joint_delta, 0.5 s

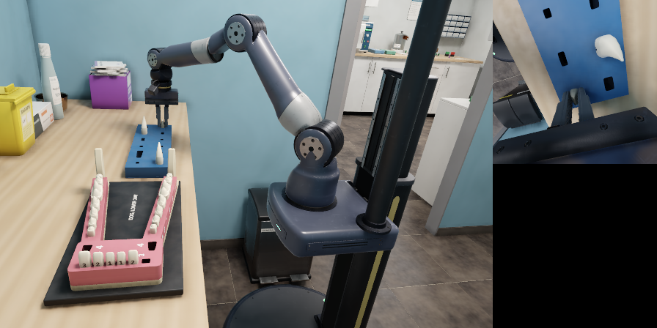R joints 43 50 54 0 76 48, 486 -394 52, 0 -1 -100, 100 -1 0, 13. Torso joints 500. Base. Camera 457 803 453, -22 -88 -42, -98 20 8

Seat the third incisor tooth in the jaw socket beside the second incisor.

R489453478500567508487 B500500500
